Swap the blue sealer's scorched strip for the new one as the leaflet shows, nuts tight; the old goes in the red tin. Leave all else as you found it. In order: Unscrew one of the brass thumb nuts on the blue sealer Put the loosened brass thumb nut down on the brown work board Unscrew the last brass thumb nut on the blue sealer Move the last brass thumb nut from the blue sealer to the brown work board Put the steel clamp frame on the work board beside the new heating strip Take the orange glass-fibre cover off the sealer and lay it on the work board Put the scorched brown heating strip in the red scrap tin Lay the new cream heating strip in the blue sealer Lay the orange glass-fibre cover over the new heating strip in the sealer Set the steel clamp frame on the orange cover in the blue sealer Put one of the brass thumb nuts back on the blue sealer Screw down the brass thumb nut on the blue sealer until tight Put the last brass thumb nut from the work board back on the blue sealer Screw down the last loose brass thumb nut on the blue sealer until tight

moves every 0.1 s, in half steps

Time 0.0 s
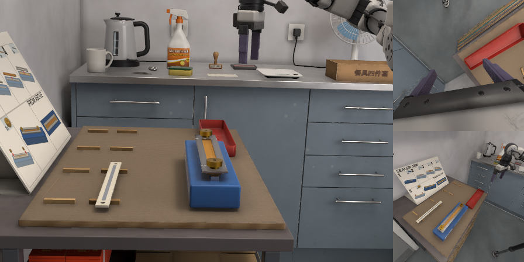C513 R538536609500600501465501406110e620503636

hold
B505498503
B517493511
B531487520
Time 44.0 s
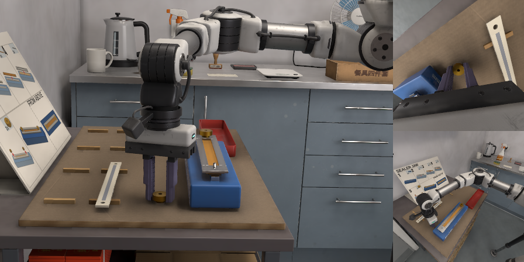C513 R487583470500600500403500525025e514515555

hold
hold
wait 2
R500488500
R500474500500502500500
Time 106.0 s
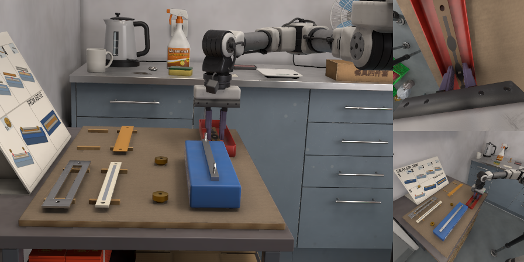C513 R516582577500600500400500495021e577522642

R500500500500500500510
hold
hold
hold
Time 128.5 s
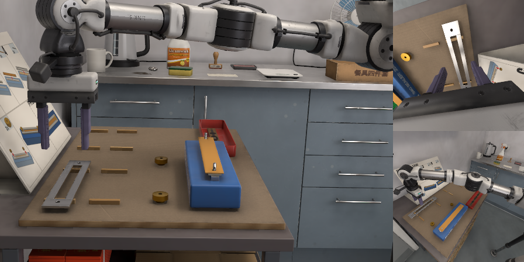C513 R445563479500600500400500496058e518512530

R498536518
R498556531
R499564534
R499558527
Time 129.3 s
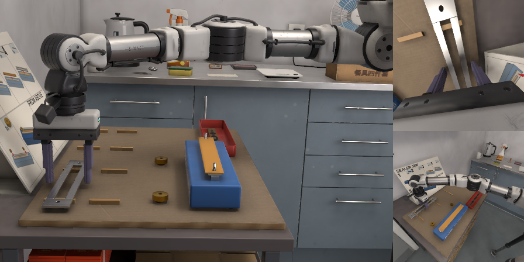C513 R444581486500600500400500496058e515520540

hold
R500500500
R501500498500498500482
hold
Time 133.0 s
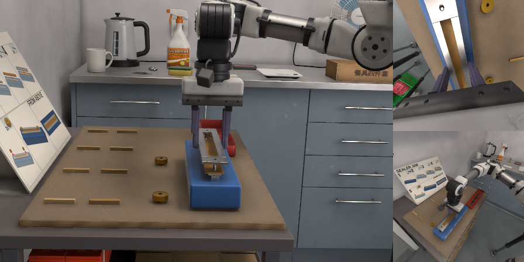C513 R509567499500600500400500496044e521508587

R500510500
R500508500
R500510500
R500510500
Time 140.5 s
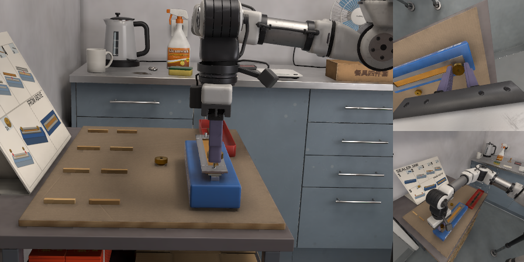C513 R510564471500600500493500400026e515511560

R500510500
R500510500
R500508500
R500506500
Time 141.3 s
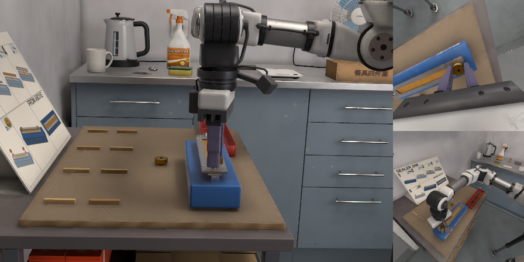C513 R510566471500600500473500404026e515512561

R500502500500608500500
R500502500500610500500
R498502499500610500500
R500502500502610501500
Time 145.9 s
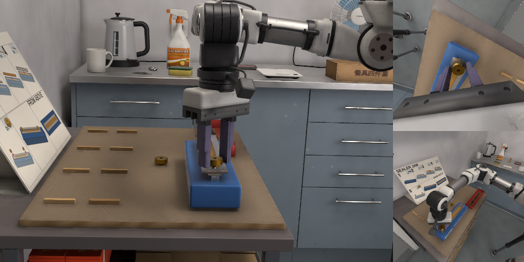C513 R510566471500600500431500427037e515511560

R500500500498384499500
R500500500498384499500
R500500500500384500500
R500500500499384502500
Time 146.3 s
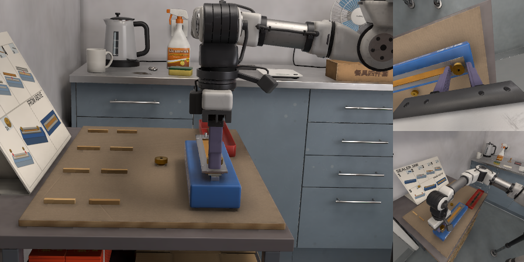C513 R510566471500600500508500400037e514512561

R500500500500384500500
R500500500500384500500
R500500500500390500500e499516497
R500500500500430500500
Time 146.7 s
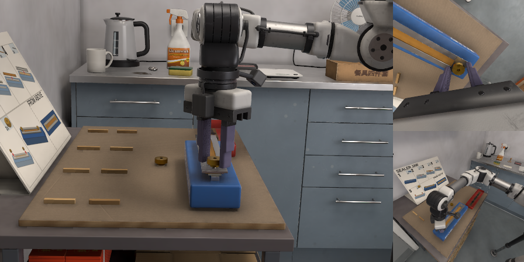C513 R510566471500600500578500438037e514514560

R500502500500472500500
hold
R502500501500500500484
R500500500
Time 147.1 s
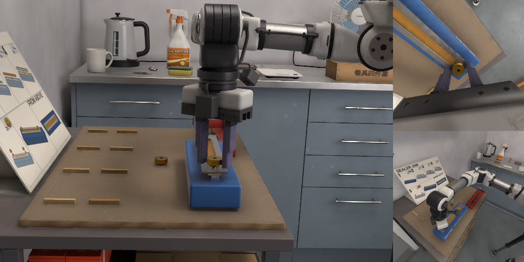C513 R510566471500600500585500448037e514515560

hold
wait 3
R500500500500500500494
hold
hold
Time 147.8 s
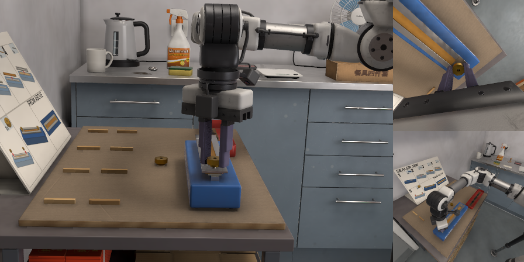C513 R510566471500600500585500448025e514515560

R500500500500546500500
R500500500500594500500
R500500500500616500500
R500500500500616500500
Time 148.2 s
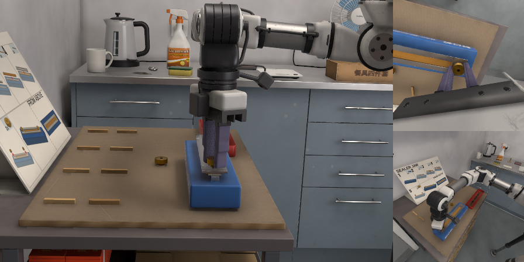C513 R510566471500600500538500407025e514514561

R500500500500616500500
R500500500500616500500
R500500500500616500500
R500500500501616498500
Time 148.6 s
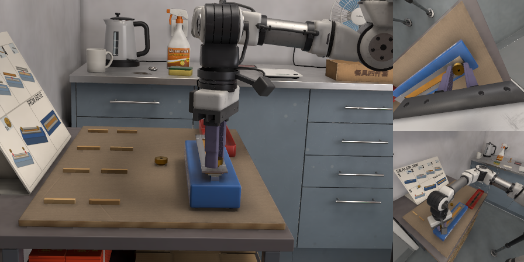C513 R510567471500600500457499410025e515512561

R500500500501616498500
R500500500502616501500
R500500500502616501500
R500500500500616500500e501494498
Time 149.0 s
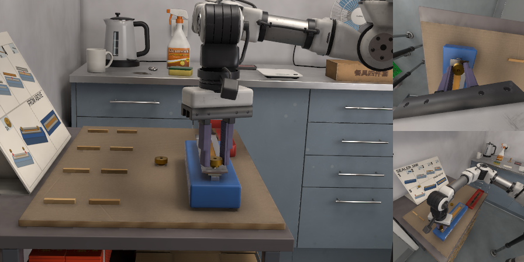C513 R510567471500600500404500472025e515509561

R500500500500618500500
R500500500501618498500
R500500500501616498500
R498500499500616500500
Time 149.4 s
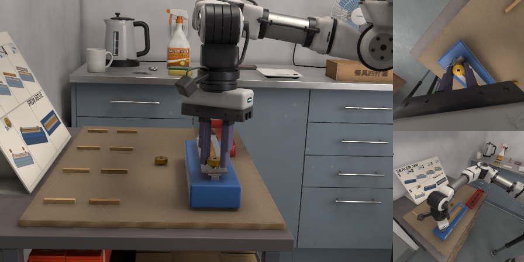C513 R510567471500600500410500543025e515507561

R498500499500616500500
R498498499500616500500
R498498499500616500500
R498498499500616500500
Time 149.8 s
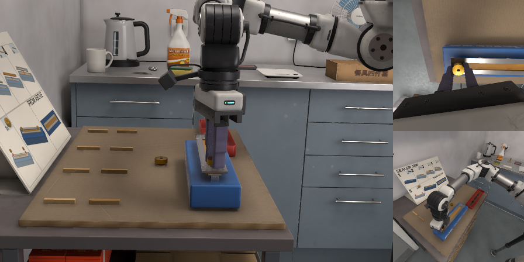C513 R510567471500600500482500598025e516503561

R498498499500618500500
R498498499501618498500
R498498499501616498500e503486497
R498498499500616500500
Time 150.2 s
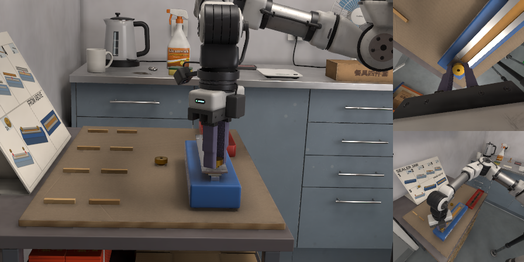C513 R510567471500600500561500579025e516500560

R498498499502616501500
R498498499502608501514
R498498499500570500512
R500500500500528500500
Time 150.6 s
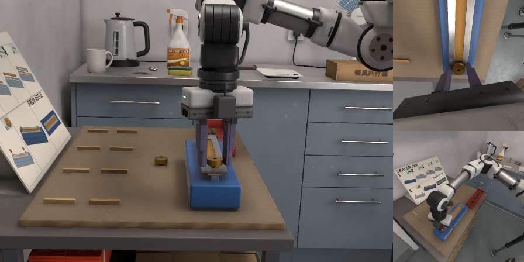C513 R510567471500600500596500529039e518496560

R500500500
R500500500
hold
hold
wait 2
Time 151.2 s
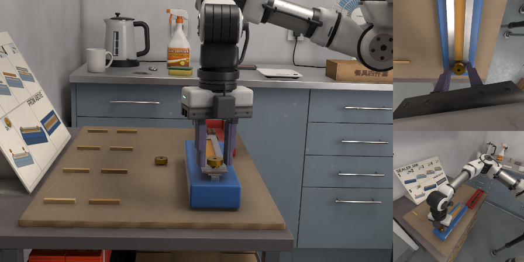C513 R510567471500600500596500528037e518495560

R500500500500454500500
R500500500500408500500
R500500500500386500500
R500500500500384500500
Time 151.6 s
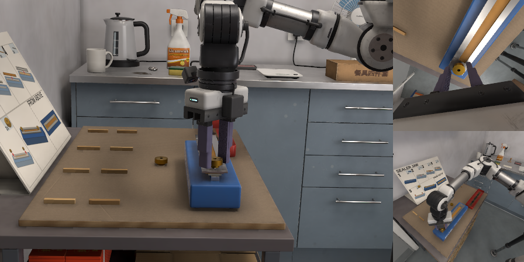C513 R510567471500600500561500579037e517498560

R500500500500382500500
R500500500500384500500e494528504
R500502500500384500500
R500502500500384500500
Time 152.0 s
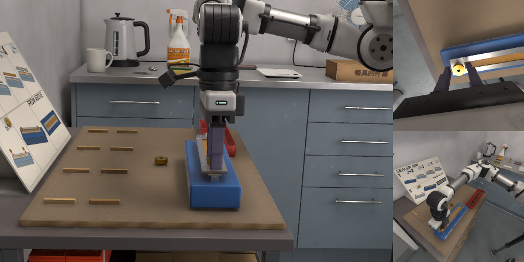C513 R510567471500600500482500598037e516503560

R500500500500384500500
R502500501498384499500
R500500500498384499500
R500500500500384500500
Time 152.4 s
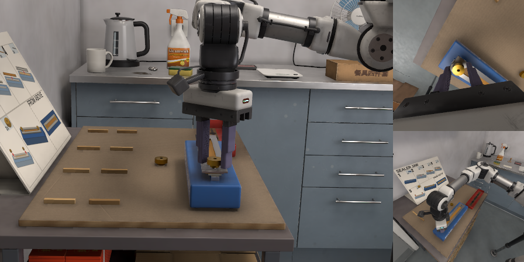C513 R510567471500600500415500552037e515506561

R500500500500384500500
R500500500500384500500
R500500500498384499500
R500500500498384499500
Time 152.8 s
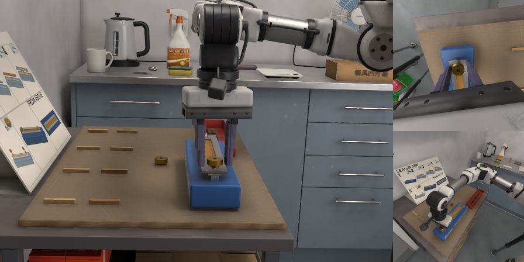C513 R510567471500600500404500472037e515509561

R500500500500384500500
R500500500499384502500
R500500500500384500500
R500500500500384500500
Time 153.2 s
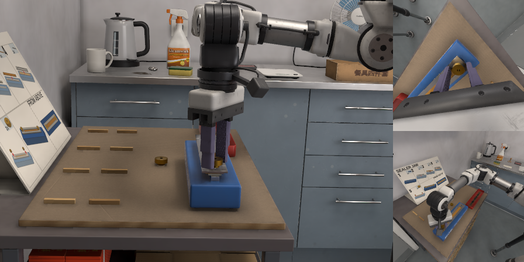C513 R510567471500600500457500410037e515511561

R500500500500384500500e498518499
R500500500500382500500
R500500500500384500500
R500500500500384500500
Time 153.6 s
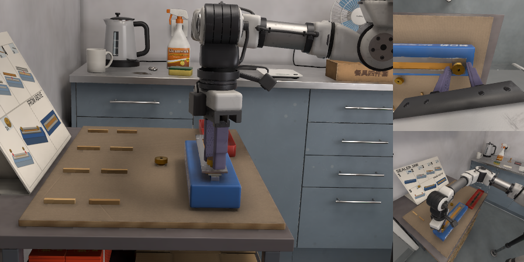C513 R510566471500600500538500408037e514514560

R500500500500384500500
R500502500500392500500
R500500500500430500500
R500500500500472500500
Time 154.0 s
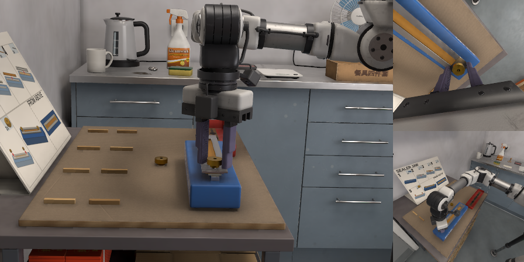C513 R510567471500600500585500447037e514515560

hold
R500500500500500500484
hold
hold
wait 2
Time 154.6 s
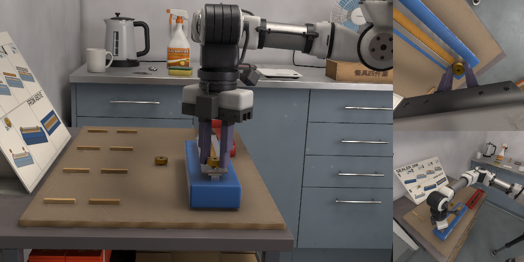C513 R510567471500600500585500448026e514515560

hold
hold
R500500500500500500493
R500500500500500500504
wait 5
R500500500500548500500
R500500500500594500500
R500500500500614500500
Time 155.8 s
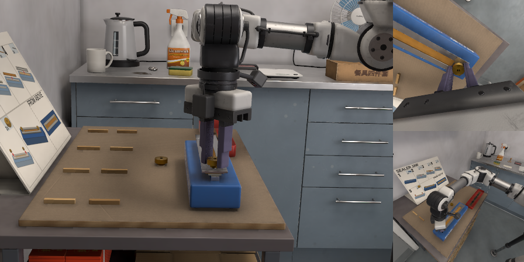C513 R510567471500600500572500430026e514514560

R500500500500616500500e500500500
R500500500500616500500
R500500500500616500500
R500500500500616500500
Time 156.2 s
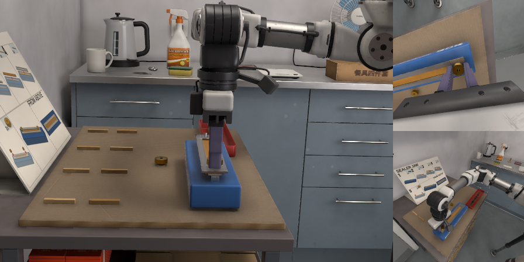C513 R510567471500600500487500401025e514513561

R500500500500616500500
R500500500500616500500
R500500500500616500500
R500500500500618500500
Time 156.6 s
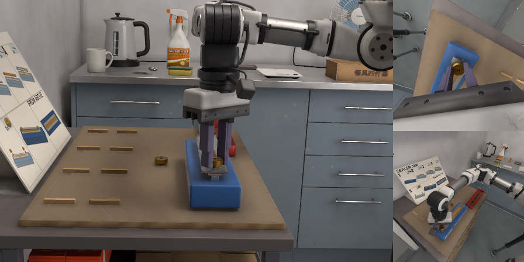C513 R510567471500600500418500443025e515510561

R500500500500618500500
R500500500501616498500
R500500500501616498500
R500500500500616500500
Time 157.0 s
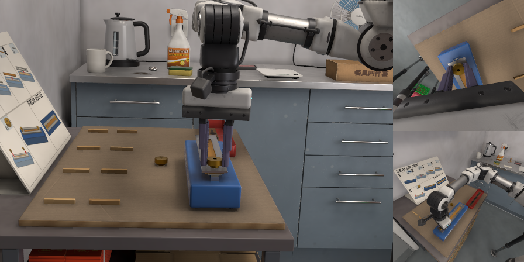C513 R510567471500600500403500524025e515508561

R500500500500616500500e501490496
R498500499500616500500
R498500499500616500500
R498500499500616500500
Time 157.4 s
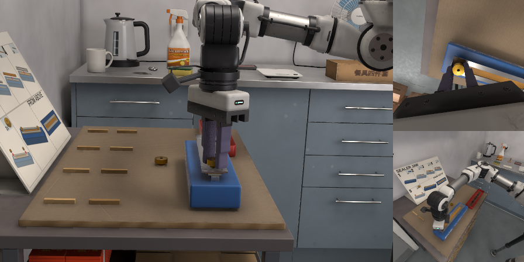C513 R510567471500600500452500588025e515505561

R498500499500616500500
R498500499501618498500
R498500499501618498500
R498500499500616500500
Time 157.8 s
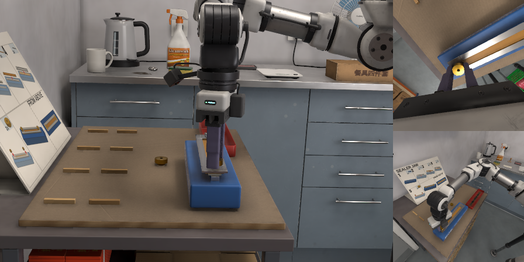C513 R510567471500600499534500594025e516501561

R498500499502616501500e503484497
R498500499502616501500
R498498499502608501514
R500500500500570500512
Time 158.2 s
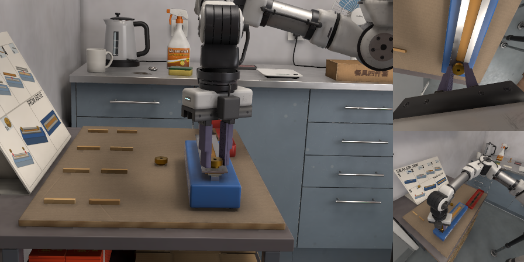C513 R510567471500600500592500540025e517497560

R500500500500528500500
hold
hold
hold
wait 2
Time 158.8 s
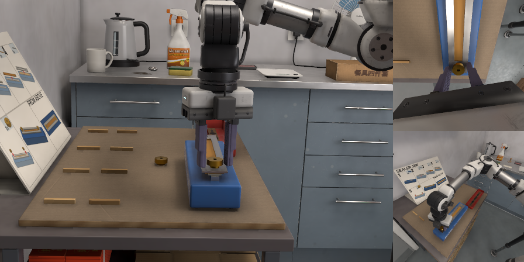C513 R510567471500600500596500528037e517496560

R500500500500454500500
R500500500500408500500
R498500499500386500500
R498500499500384500500
